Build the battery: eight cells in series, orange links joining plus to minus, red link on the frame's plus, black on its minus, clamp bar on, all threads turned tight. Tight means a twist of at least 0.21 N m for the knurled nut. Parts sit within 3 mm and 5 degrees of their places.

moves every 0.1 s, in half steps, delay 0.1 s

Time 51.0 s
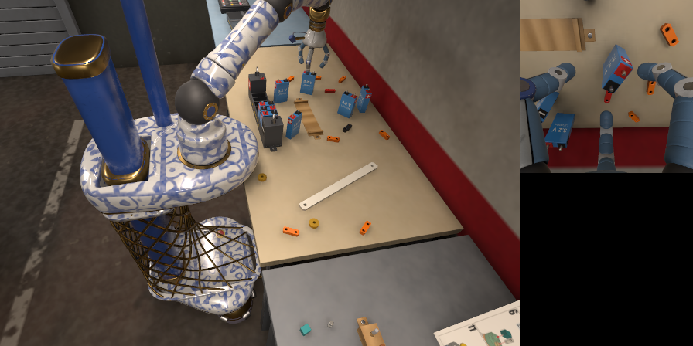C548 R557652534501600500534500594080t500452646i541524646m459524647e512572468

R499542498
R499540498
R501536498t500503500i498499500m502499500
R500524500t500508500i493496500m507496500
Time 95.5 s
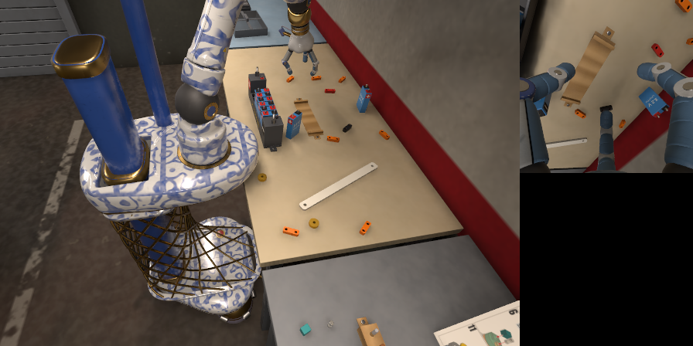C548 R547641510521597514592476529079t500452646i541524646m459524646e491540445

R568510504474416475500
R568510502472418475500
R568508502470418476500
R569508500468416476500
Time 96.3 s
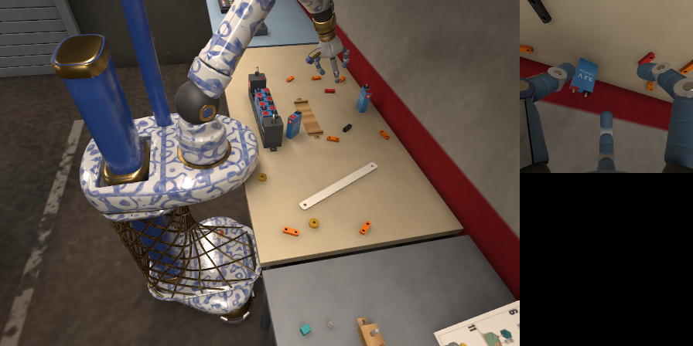C548 R578645510540592508488497599079t500452646i541524646m459524646e508551449

R575508500456422478500
R575506500454424478500
R575504500454426480500
R575504502453428482500
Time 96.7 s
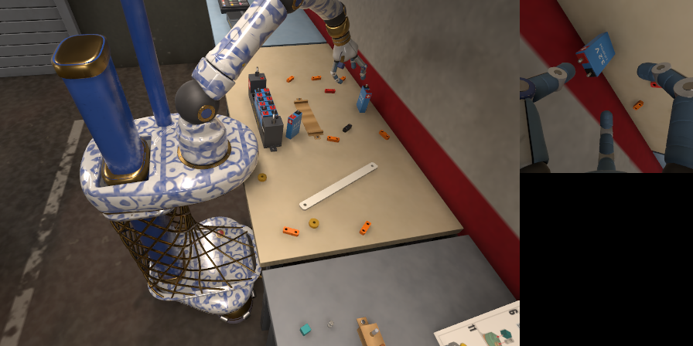C548 R596647510549587504437533570079t500452646i541524646m459524646e517560450

R573506501453432482500
R560504503459444483500
R547502504469456486500
R532500503478470491500
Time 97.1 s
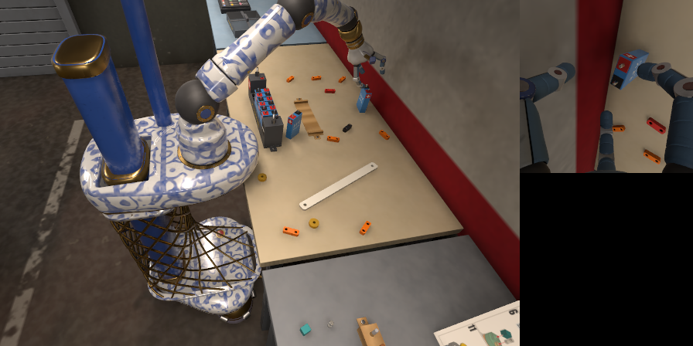C548 R611648510557582501419556517079t500452646i541524646m459524646e524570452

R518500501487482494500
R508500500493492496500
hold
R500500500500500500500
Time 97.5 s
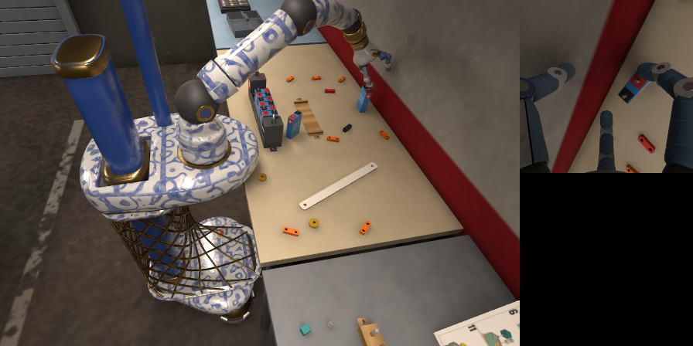C548 R616648510561580500421561496079t500452646i541524646m459524646e526573453

hold
hold
R500508500
R498518499
R498532499
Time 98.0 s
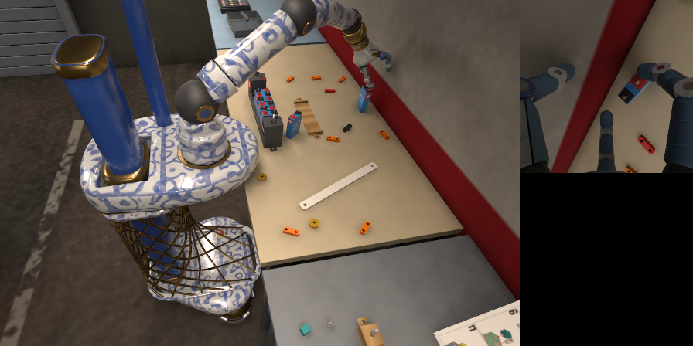C548 R616648510561580500421561496079t500452646i541524646m459524646e526574453

R498544499
R498544499
R498536499t500503500i498499500m502498500
R501524498t500508500i493496500m507496500
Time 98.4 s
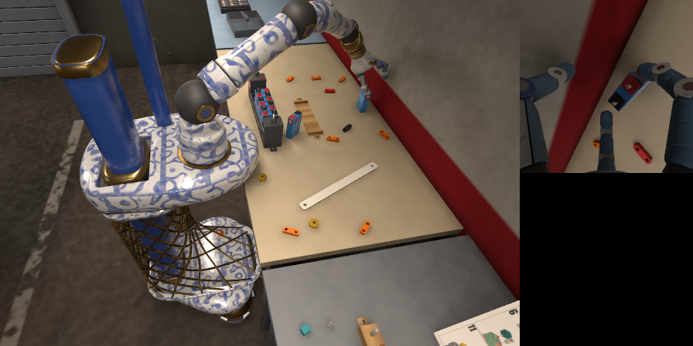C548 R616657510561579500421561496079t500452646i541524646m459524646e527577455

R501516498t500512500i490494500m510494500
Rt500512500i490494500m510494500
Rt500501500i499499500m501499500
R500500500t500500499i496498499m504499499
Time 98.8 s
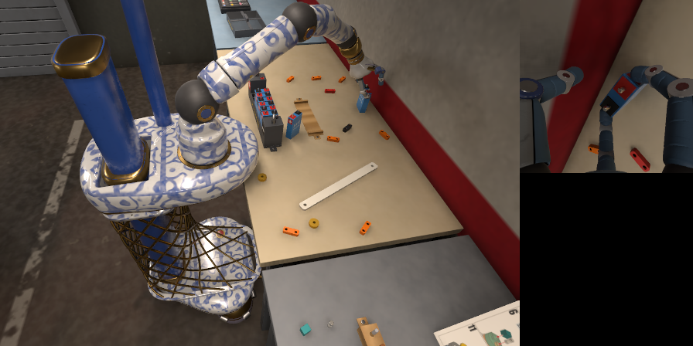C548 R616661510561579500421561496061t500463646i534519647m466519647e527578455

Rt500501499i493497498m507497498
Rm508497498
Rt500505499i490496498m510496498
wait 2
Rt500501500
hold
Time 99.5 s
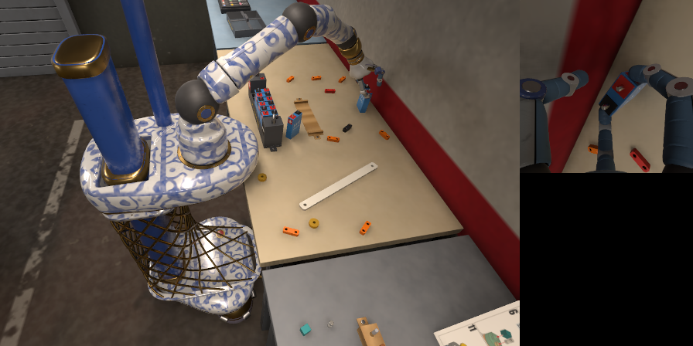C548 R616661510561579500421561496055t500468645i534517646m467517646e527579455

hold
R496486499500502500500
R490472499500504500500
R470458502500510500500
R448450501500518500500
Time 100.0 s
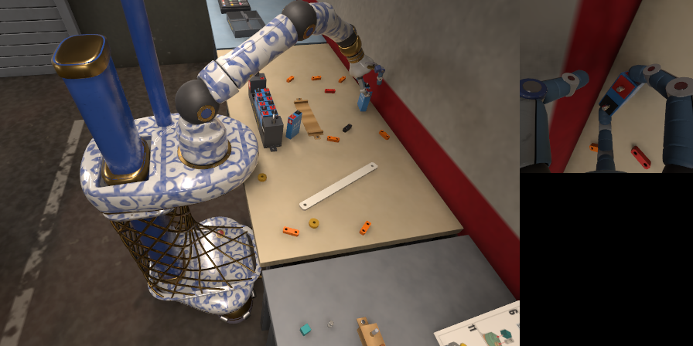C548 R615659510561579499421561497055t500469645i534517646m467517646e526577455

R420448501499528502500
R401450497499536502500
R392456499500540500500
R388462498500542500500
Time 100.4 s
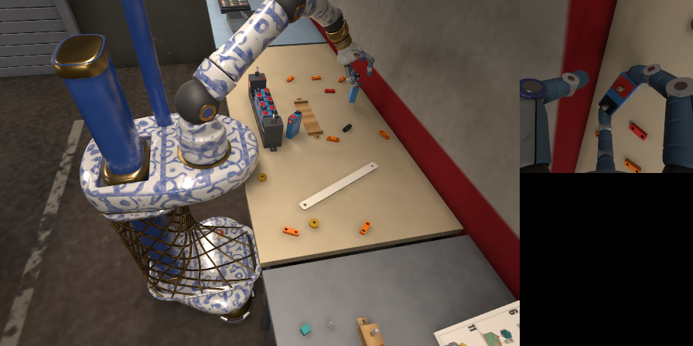C548 R599648510560579488422561513055t500469645i534517646m467517646e517566458

R388468498498542501500
R390470498498544501500
R390470498499544502500
R390470498499542502500
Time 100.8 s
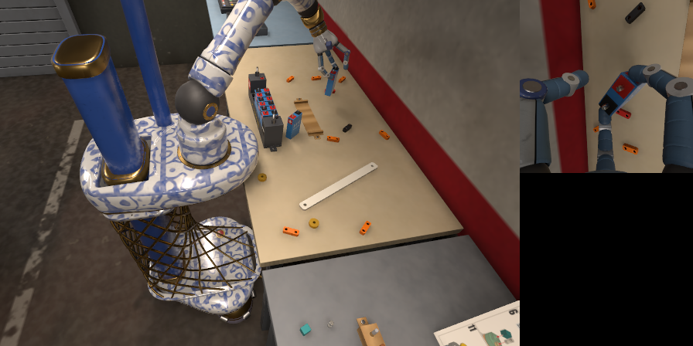C548 R575641509554579471430561537055t500469645i534517646m467517646e505559462

R389472496499542502500
R389472496498544501500
R389470496498544501500
R390470496499544502500
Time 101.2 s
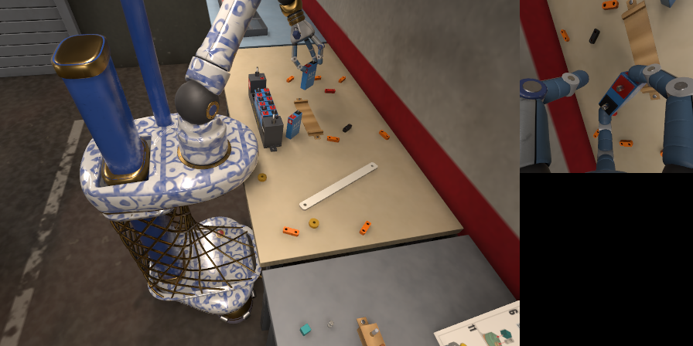C548 R551635508542579456445561557055t500469645i534517646m467517646e496556465

R391472494499544502500
R391472494498544501500
R397478494498540501500
R406488495499536502500
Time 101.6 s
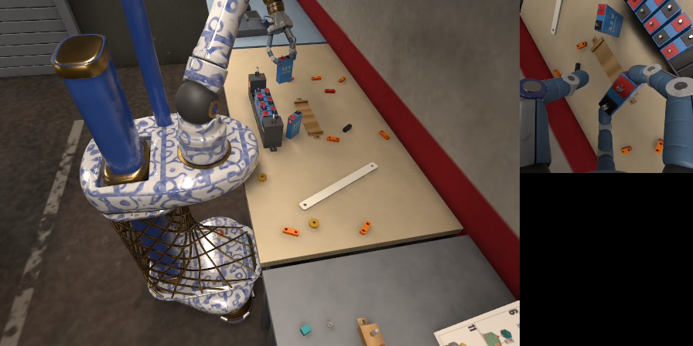C548 R526629507527579445466561572055t500469645i534517646m467517646e489554467

R420500495499532502500
R443510495498524501500
R467516498499514502500
R485516500499508502500
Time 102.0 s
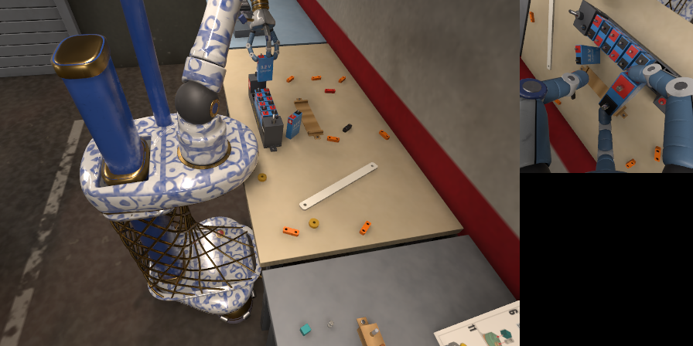C548 R509628506514579440483562577055t500469645i534517646m467517646e485553468

R494510498
hold
hold
hold
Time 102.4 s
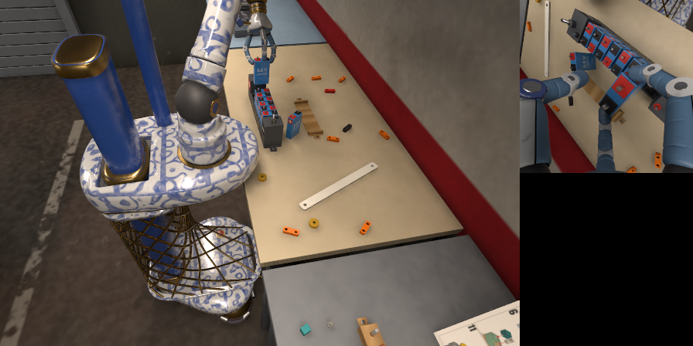C548 R507631506511579439485562577055t500469645i534517646m467517646e485554469

hold
hold
hold
hold
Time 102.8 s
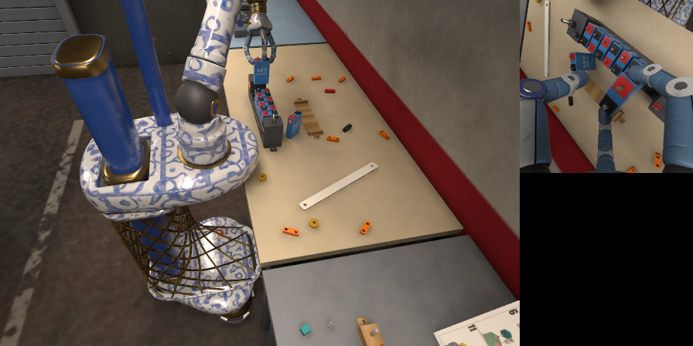C548 R507631506511579439485562577055t500469645i534517646m467517646e485554469

hold
hold
hold
hold
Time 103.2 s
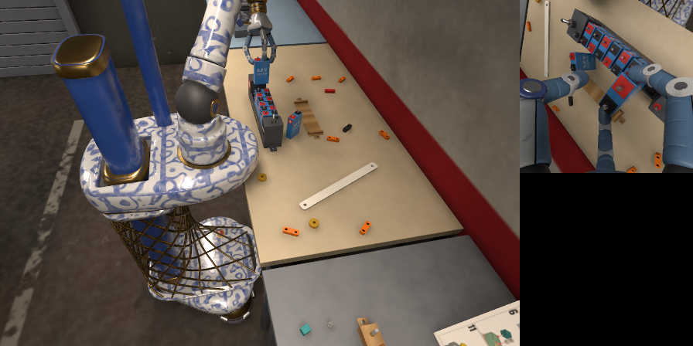C548 R507631506511579439485562577055t500469645i534517646m467517646e485554469

hold
hold
hold
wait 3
R500508500
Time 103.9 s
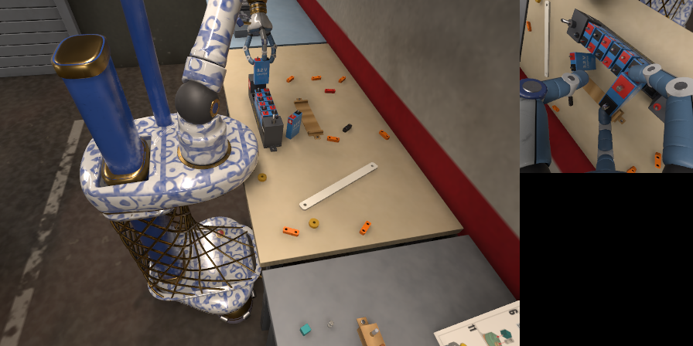C548 R507631506511579439485562577055t500469645i534517646m467517646e485554469

R501520498
R501538498
R500554500
R500558500
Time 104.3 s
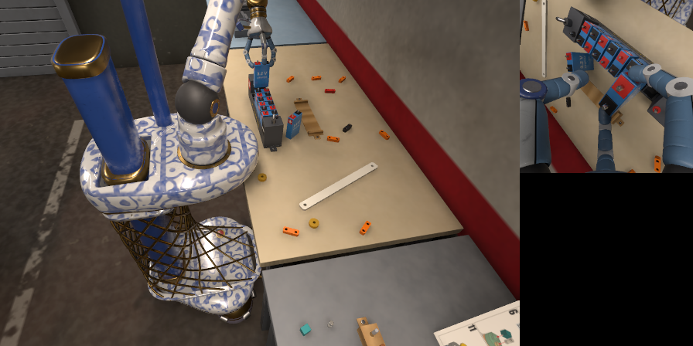C548 R507636506511579439485562577055t500469645i534517646m467517646e486555470

R498552499502500499500
R498536499
R500520500
R500508500
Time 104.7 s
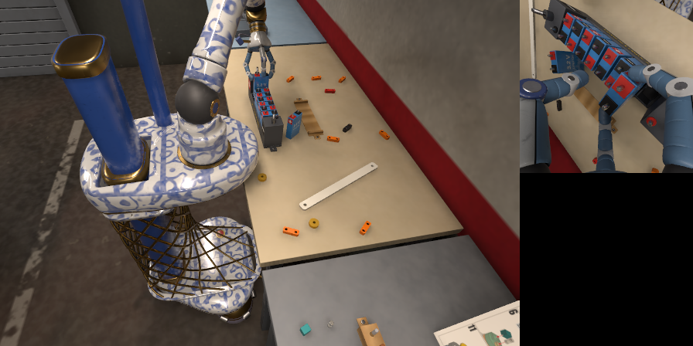C548 R507647506512579439486562577055t500469645i534517646m467517646e487559473

R500500500
hold
hold
hold
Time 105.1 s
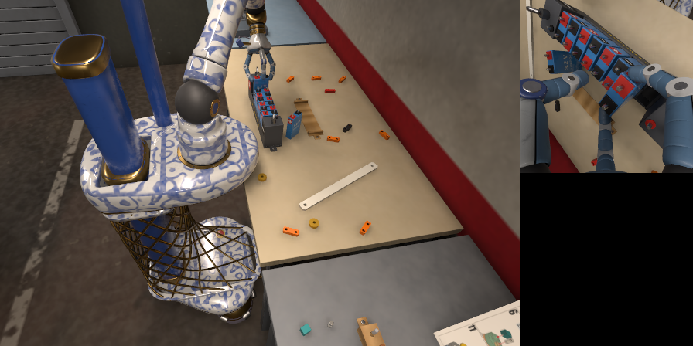C548 R507649506512579440486561578055t500469645i534517646m467517646e487559474

hold
hold
hold
hold
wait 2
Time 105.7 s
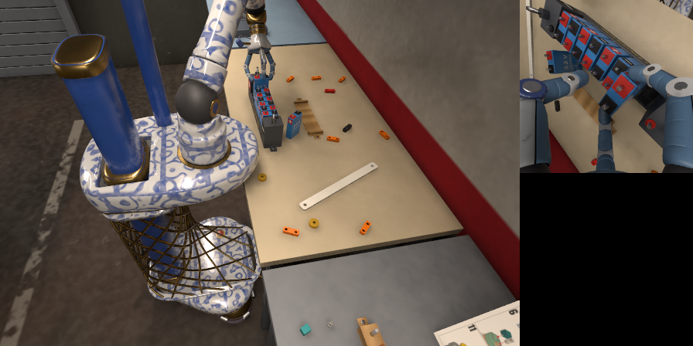C548 R507649506512579440486561578055t500469645i534517646m467517646e487559474

hold
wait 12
R501500498
R501502498499500502500
R500504500
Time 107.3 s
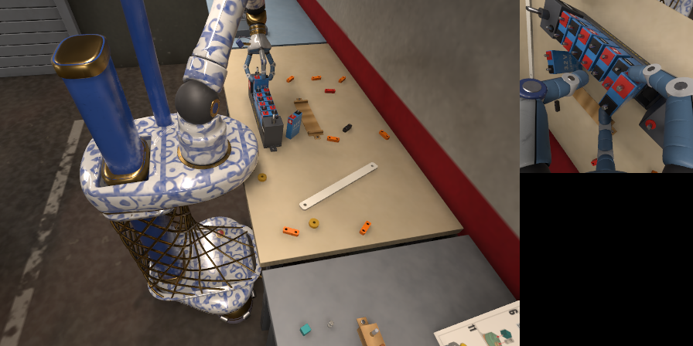C548 R507649506512579440486561578055t500469645i534517646m467517646e487559474

R500506500
R500514500
R500522500
R500528500
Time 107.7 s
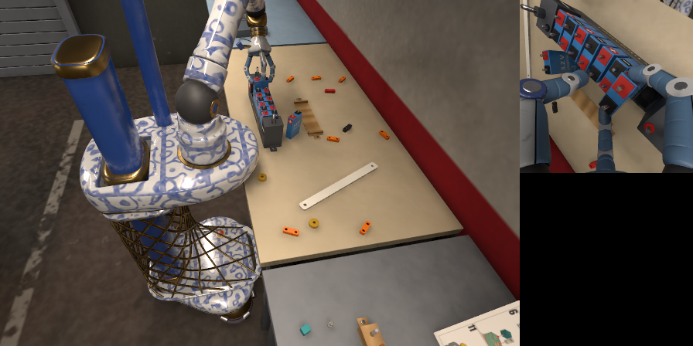C548 R507652506511579439485562577055t500469645i534517646m467517646e488561474

R499530502
R498524501
R498518499
R500508500
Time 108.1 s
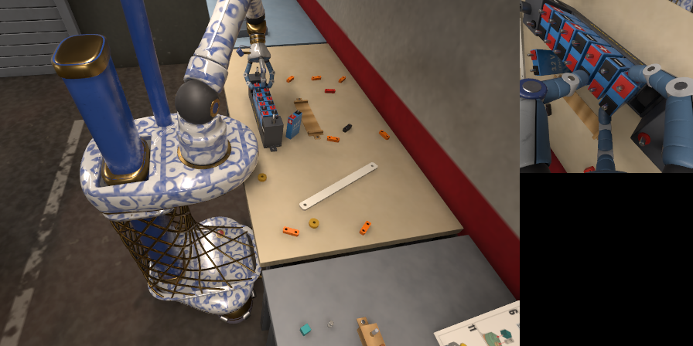C548 R507658506511579439485562577055t500469645i534517646m467517646e489564477

hold
R500498500
hold
hold
hold
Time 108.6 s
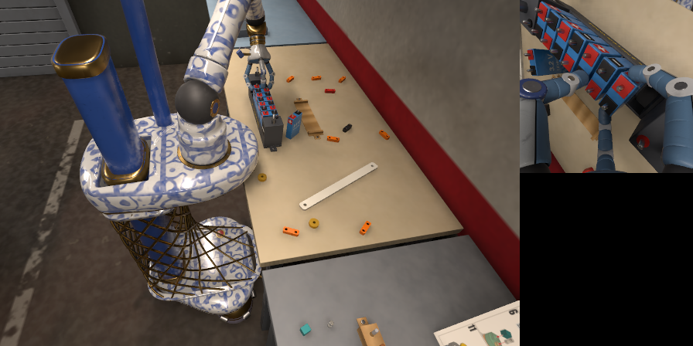C548 R507659506511579439485562577055t500469645i534517646m467517646e489564477

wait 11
R500500500m509497498
Rt500496501i494499499m505499499
R500500500t500490502i501503500m498503500
Rt500486501i505506500m494506500
Ri506506500m494506500
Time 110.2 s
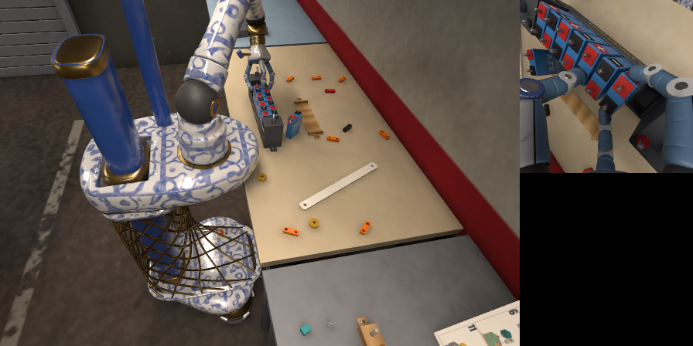C548 R507659506511579439485562577062t500462646i535518646m465518646e489564477

R500498500i505505500m495505500
R500486500t500498500i503502500m498502500
R500472500t500498500i502501500m498501500
R501450498502502499500
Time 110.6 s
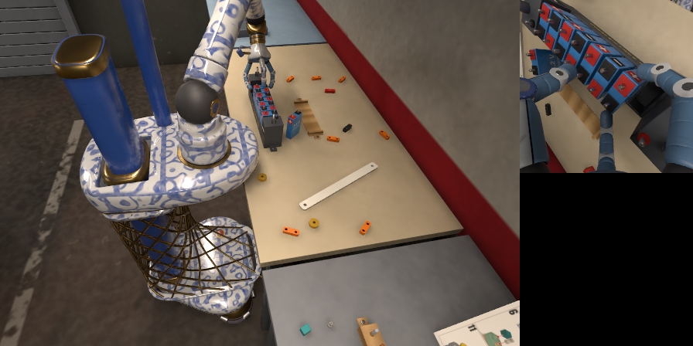C548 R507657506511579439485562577077t500454646i540524646m460523646e489564477

R504436495506508495500
R510436486511524491500
R518448476521540485500
R526464464529558481500
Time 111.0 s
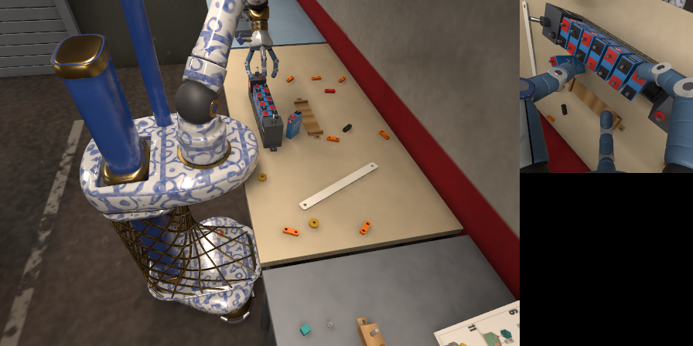C548 R508644504508583444499556583079t500452646i541524646m459524646e488556470

R530476457534572479500
R535488454533580481500
R535498454531582488500
R535506454529586494500
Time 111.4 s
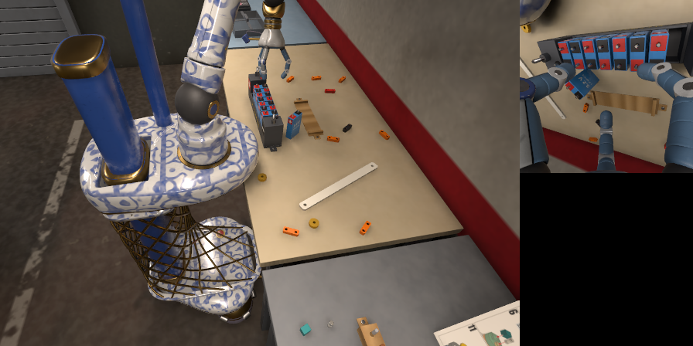C548 R515641495496594465552531579079t500452646i541524646m459524646e487543455

R535510454526586497500
R535512454522586503500
R535514452519586508500
R536516450517586513500
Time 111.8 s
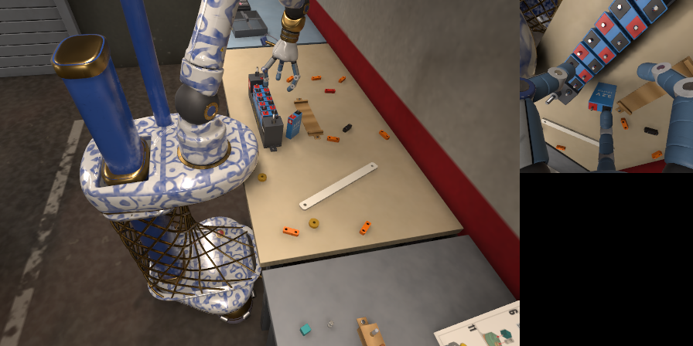C548 R522643486482598491592520533079t500452646i541524646m459524646e487537442

R535516452513584519500
R535516452511584526500
R533518453508580530500
R529514459506568529500
